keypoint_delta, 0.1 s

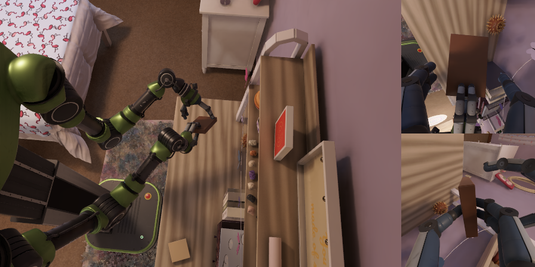R -16 1219 475, 39 59 71, -12 -73 67, 16, tips 0 -15 145, 12 18 147, -12 18 146. L -8 1201 538, 29 90 -34, 90 -37 -22, 117, tips 0 67 146, 12 -66 147, -12 -66 147. Camera 1539, 0 94 35, 100 0 0

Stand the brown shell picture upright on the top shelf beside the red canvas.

R503483482485483523490502501t500523489i500479491m500480491 L489480524479495485519486473t500488500i500511500m500511500
